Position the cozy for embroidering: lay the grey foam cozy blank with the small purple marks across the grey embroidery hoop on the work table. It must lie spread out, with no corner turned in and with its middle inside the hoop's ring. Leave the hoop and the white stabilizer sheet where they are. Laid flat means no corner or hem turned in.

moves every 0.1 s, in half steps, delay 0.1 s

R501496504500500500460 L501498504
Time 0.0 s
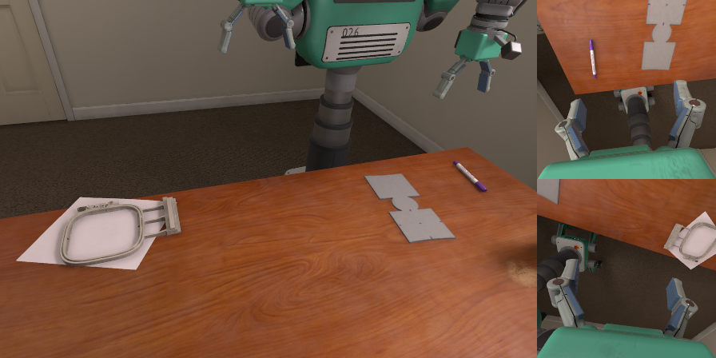C535 R496544416500600500408500460116e535462487 L610567432500600500408500460116e640478504

R525512501500502500460 L521498521
R563534495500504500460 L552496547
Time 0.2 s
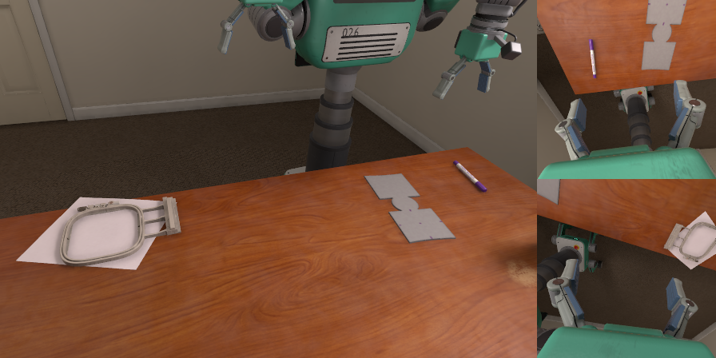C535 R496545416500600500408500460116e535462487 L610567432500600500408500460116e640478504

R590548494500506500460e524512495 L575496563
R596550494498508501460e499500498 L581496567
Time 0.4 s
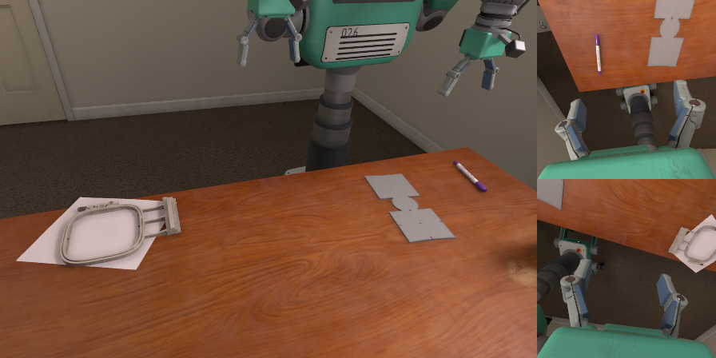C535 R504550415500600501407500462081e539464487 L616567438500600500408500460116e643475508

R594552494498508501500e487496491 L556496552
R592552493500506500500e484498482 L522496525
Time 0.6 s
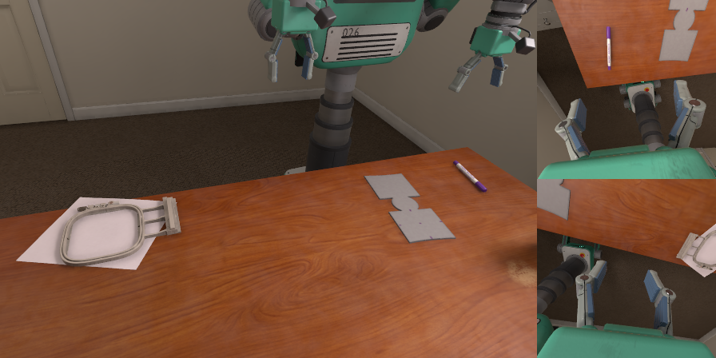C535 R515556414499600500406499465054e539464487 L625567445500600500408500460116e649471514

R591554489499506498500e483502472 L504498505
R590554487499508498500e487504464
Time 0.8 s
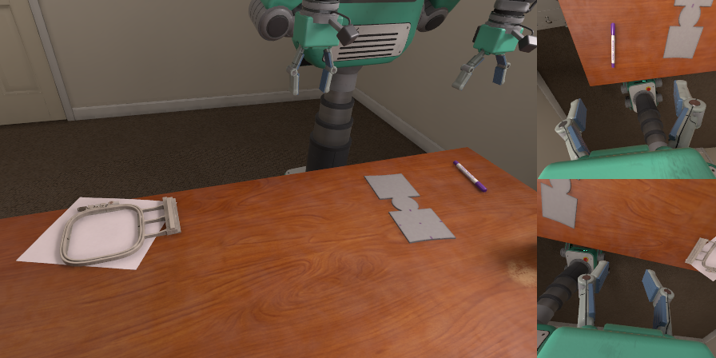C535 R525562413499600500406499467054e538464486 L627567446500600500408500460116e651470516

R591554491499508498500e492510459 L498498501
R594552492499506498500e494514454
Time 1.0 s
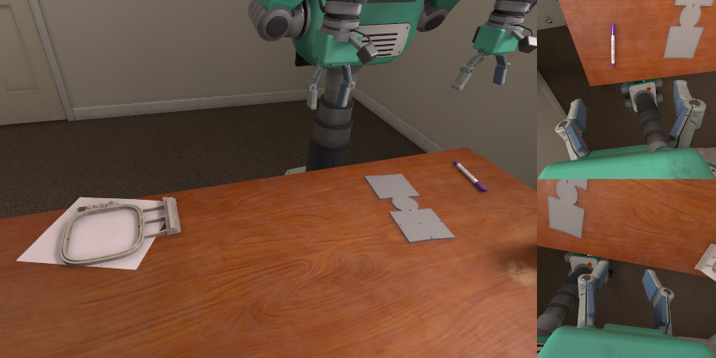C535 R535568412499600501405499470054e537465483 L626567446500600500408500460116e651470516

R594552492499506498500e499520448
R593550491498508499500e509526447
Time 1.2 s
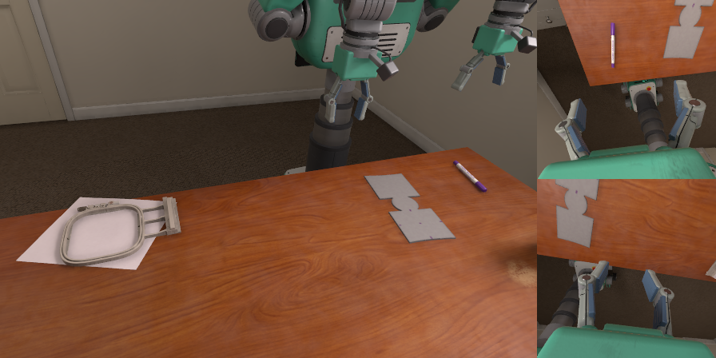C535 R545574411499600501404499472054e537466478 L626567446500600500408500460116e651470516

R593552491498508499500e520534448
R593552491499506498500e531542451
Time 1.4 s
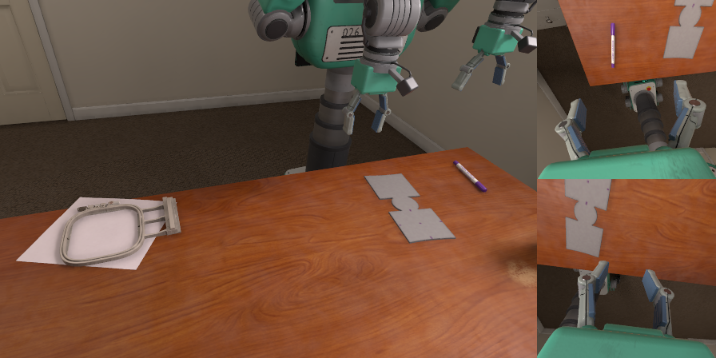C535 R555580410499600500403499475054e538469473 L626567446500600500408500460116e651470516

R593554491499506498500e531548449
R593552491498508499500e529550450
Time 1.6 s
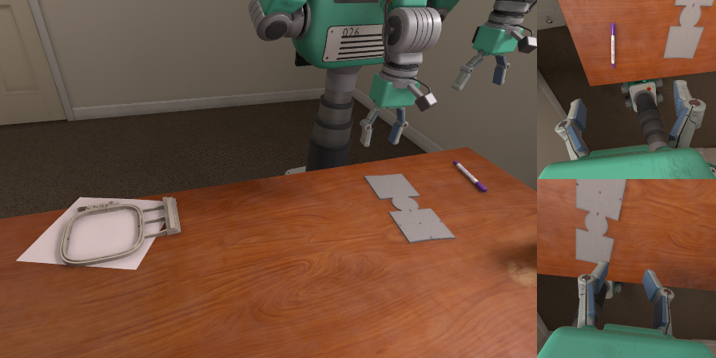C535 R565586408499600501403499477054e541473468 L626567446500600500408500460116e651470516

R591552491498508499500e531554451
R591552491499506498500e531560451
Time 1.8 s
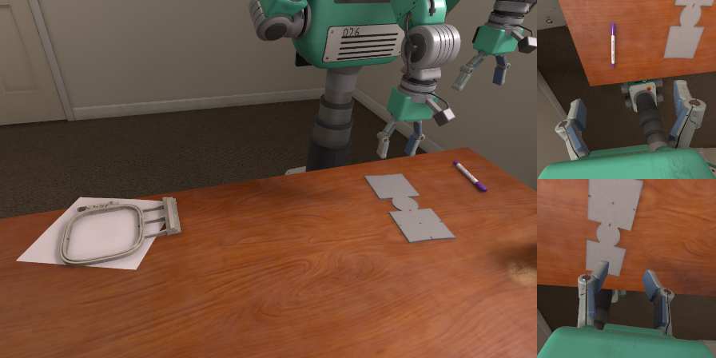C535 R575592407499600500402499480054e545478463 L626567446500600500408500460116e651470516

R567538494499504498500e521548460
R530516497
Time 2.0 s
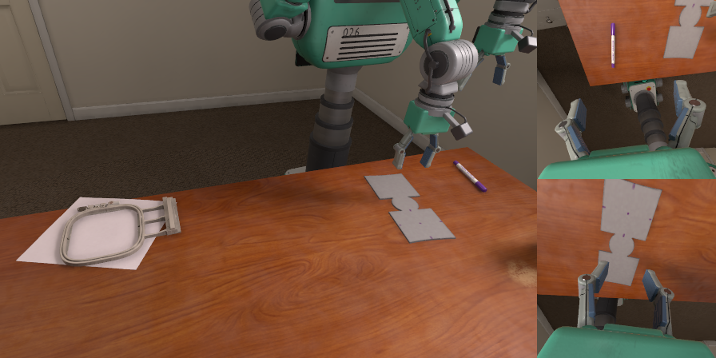C535 R585598406499600501402499482054e548484458 L626567446500600500408500460116e651470516

hold
hold
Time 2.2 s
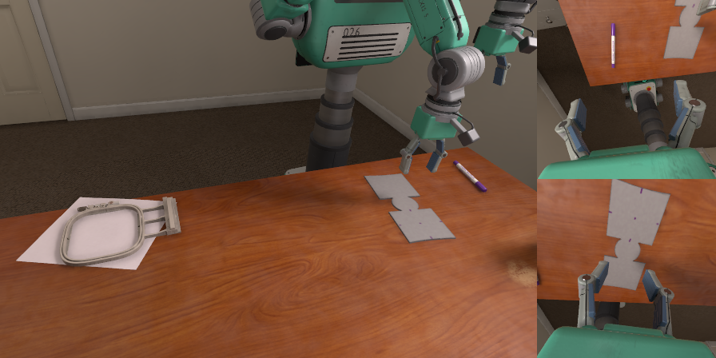C535 R587599406499600500402499483054e550487456 L627567446500600500408500460116e651470516

hold
hold
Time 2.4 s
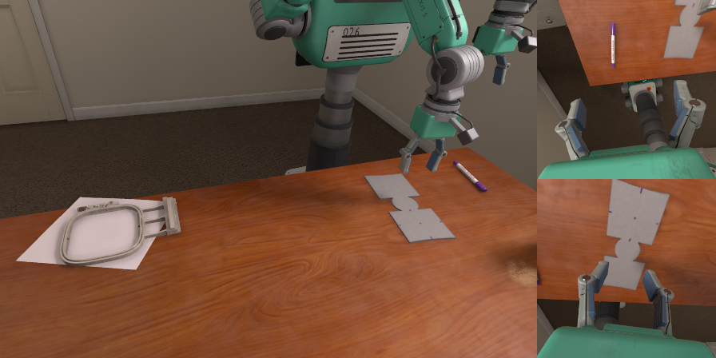C535 R587599406500600500402500483054e549487456 L626567446500600500408500460116e651470516

hold
R497494503 L499494504
hold
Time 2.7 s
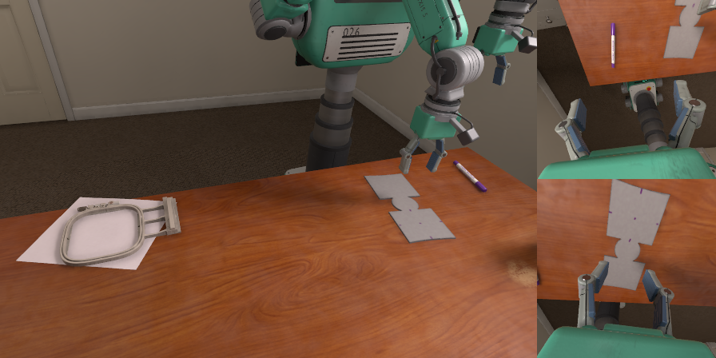C535 R587599406500600500402500483054e549487456 L627567446500600500408500460116e651470516

L499496502
R500496500
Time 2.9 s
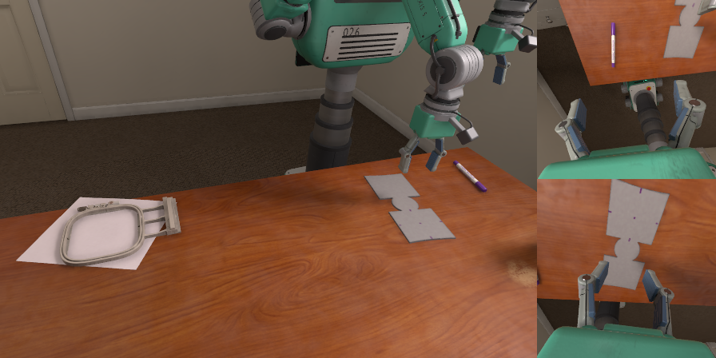C535 R586599406500600500402500483054e549486456 L627566446500600500408500460116e651470516

hold
R498506501
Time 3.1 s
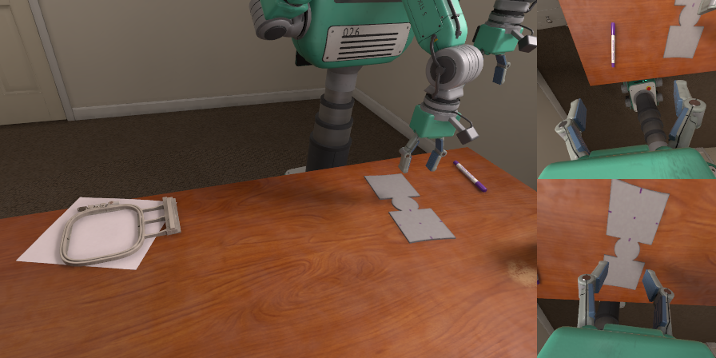C535 R586599406500600500402500482054e549486456 L626567446500600500408500460116e651470516

R498538501
R500568500
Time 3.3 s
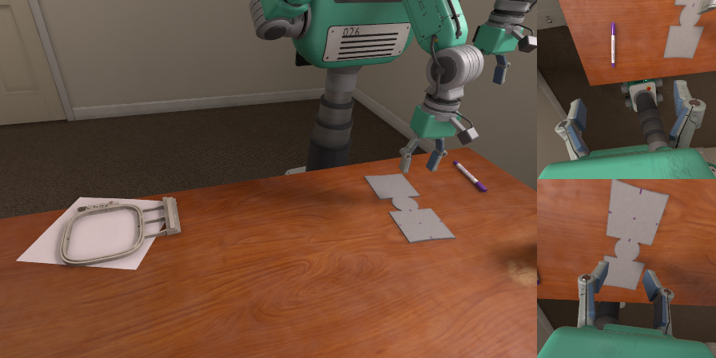C535 R586599406500600500402500483054e549487456 L626567446500600500408500460116e651470516

R500576500
R498568501
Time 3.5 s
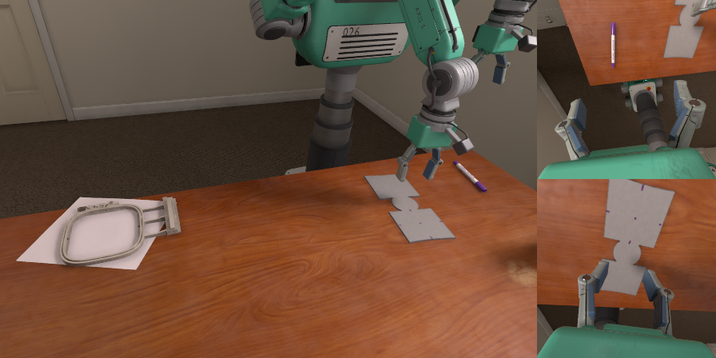C535 R587607406500600500402500482054e551491453 L626567446500600500408500460116e651470516

R498554501
R500544500
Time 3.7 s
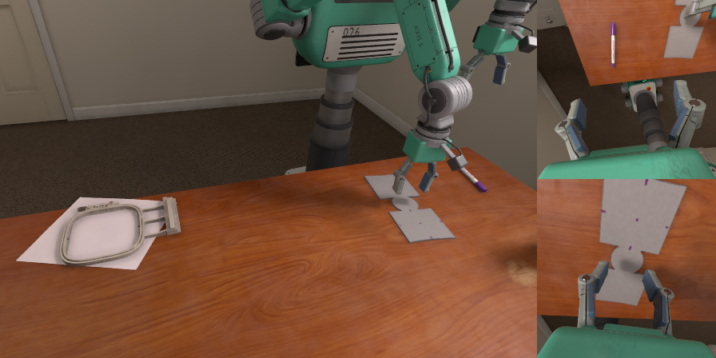C535 R586615405499600500402500483054e553496450 L627567446500600500408500460116e651470516

R500532500
R499522502
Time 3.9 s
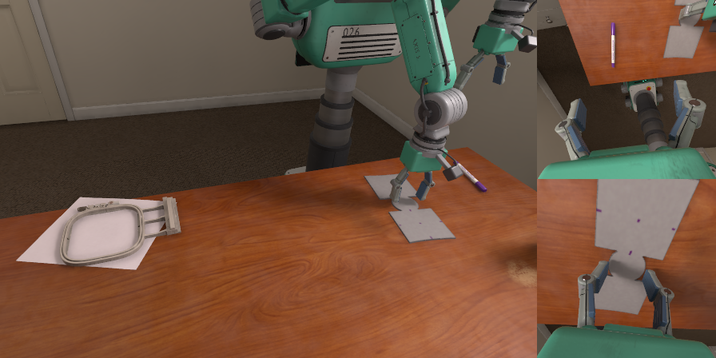C535 R586620405500600500402500482054e554500449 L626567446500600500408500460116e651470516

R499508502
R499504502
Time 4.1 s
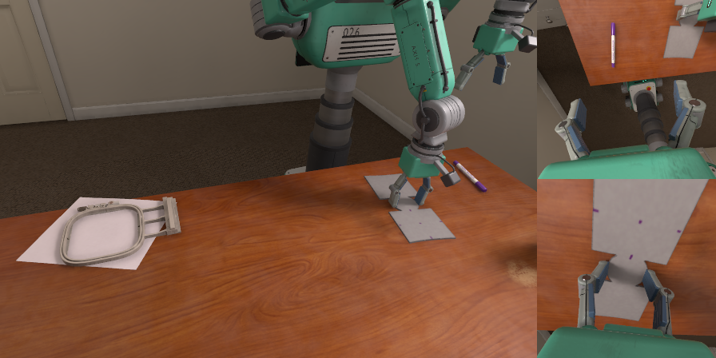C535 R587623405500600500402500482054e555501448 L626567446500600500408500460116e651470516

hold
hold
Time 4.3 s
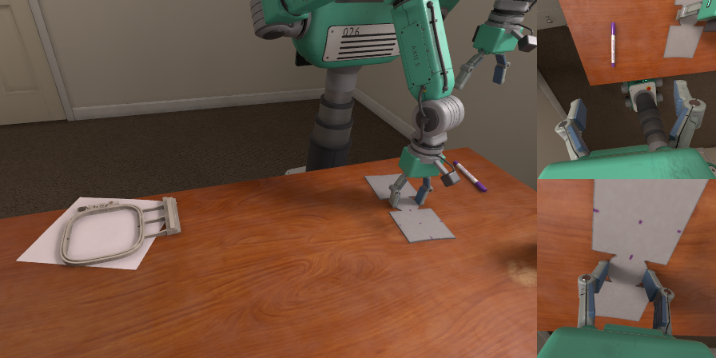C535 R587623405500600500402500482054e555502448 L626566446500600500408500460116e651470516

R499506502500498500490
R499506502500498500490
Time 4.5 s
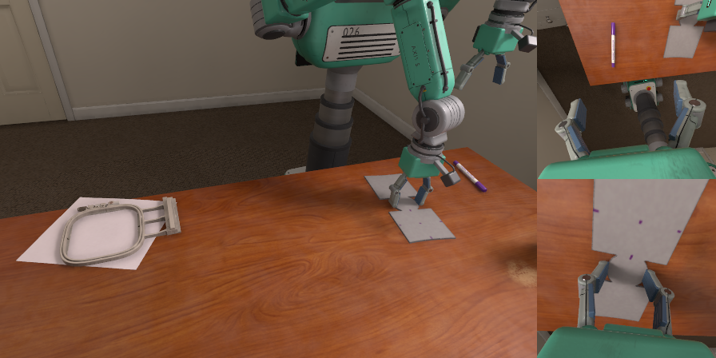C535 R587623405500600500402500482054e555502448 L626567446500600500408500460116e651470516

R499508502500500500490
hold
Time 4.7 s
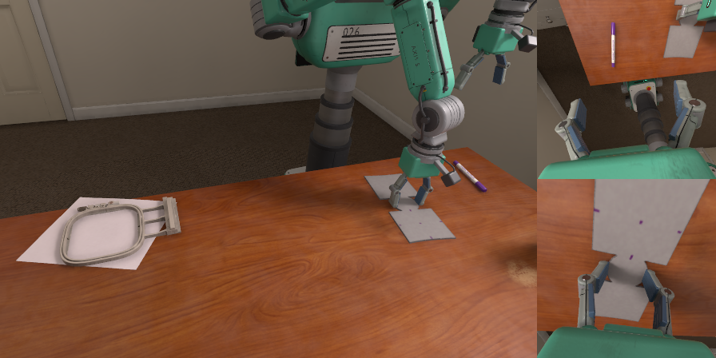C535 R587623405500600500402500482051e555502448 L626566446500600500408500460116e651470516

R497508503502500499490
R497506503502500499490
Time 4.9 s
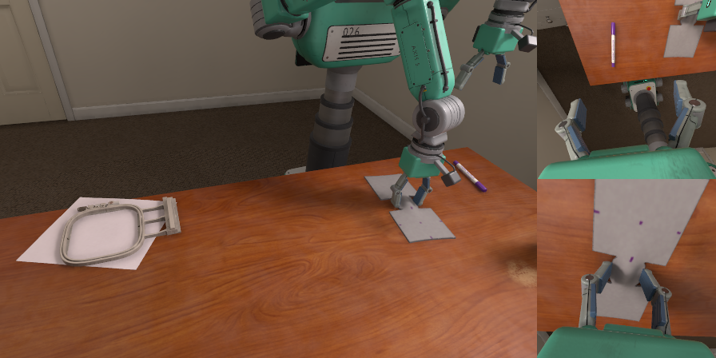C535 R587623405500600499402500482045e555502448 L627566446500600500408500460116e651470516

R497506503500500500490
R497504503500500500490
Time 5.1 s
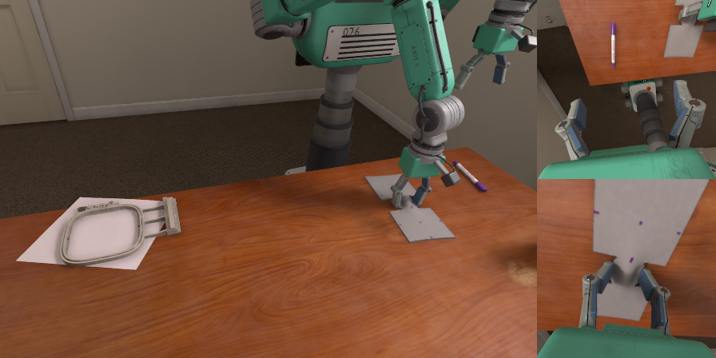C535 R587623405500600500402500482036e555502448 L627567446500600500408500460116e651470516

R499504502500500500490
R499502502500500500490
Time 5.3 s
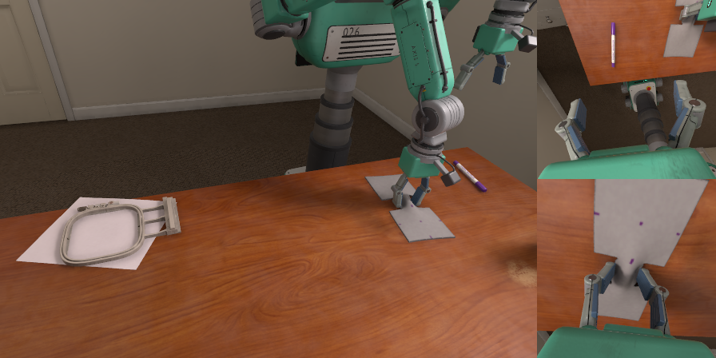C535 R587623405500600500402500482036e555502448 L627567446500600500408500460116e651470516

R497502503500500500490
R497500503502500499490
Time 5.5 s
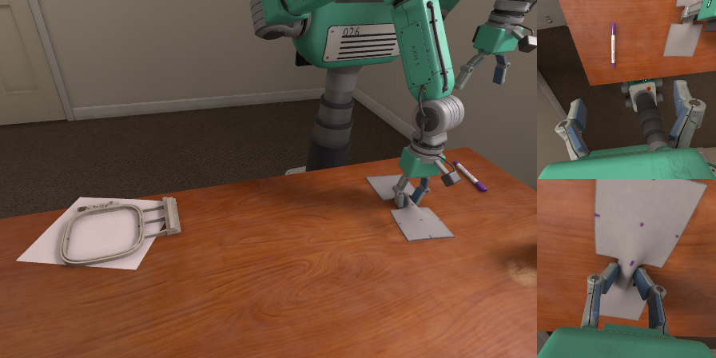C535 R587623405500600499402500482023e555502448 L627567446500600500408500460116e651470516

R499494502502500499490
R499486502500500500491
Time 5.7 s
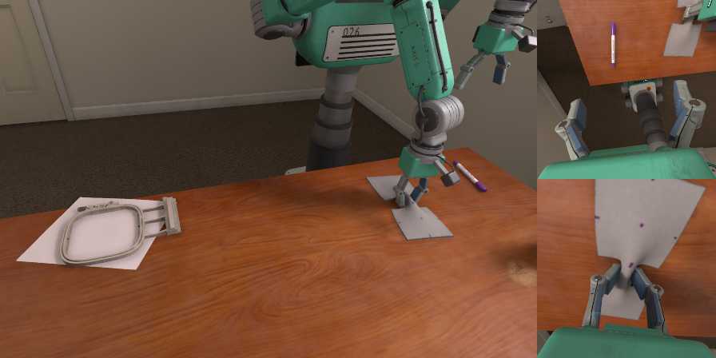C535 R586623405500600500402500482013e554502448 L627567446500600500408500460116e651470516

R499466504500500500494
R499444502
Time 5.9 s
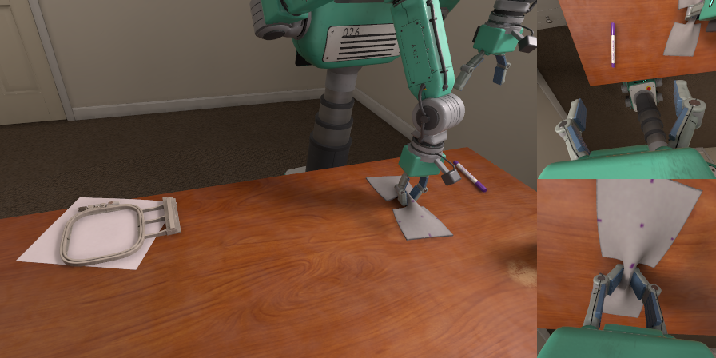C535 R586621405500600500402500482007e554501448 L626567446500600500408500460116e651470516

R492426500
R483420499
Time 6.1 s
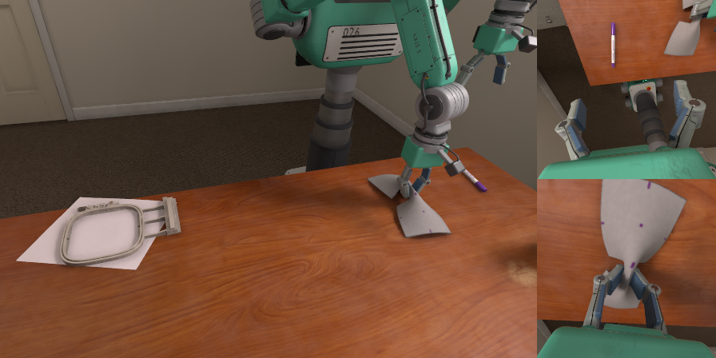C535 R586614405500600500402500482007e553497450 L627567446500600500408500460116e651470516

R465420496
R447426489
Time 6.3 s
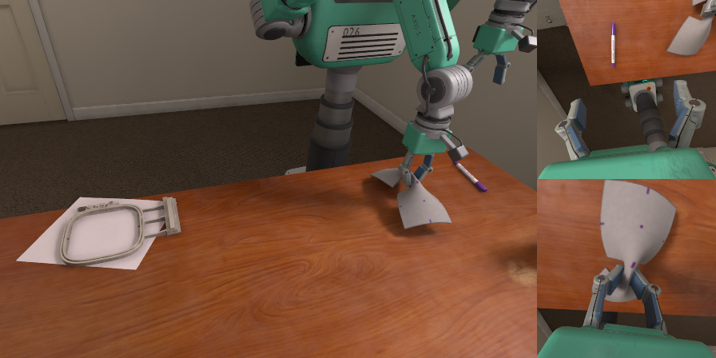C535 R584606405500600500402500482007e550491452 L627567446500600500408500460116e651470516

R431438485
R427452487
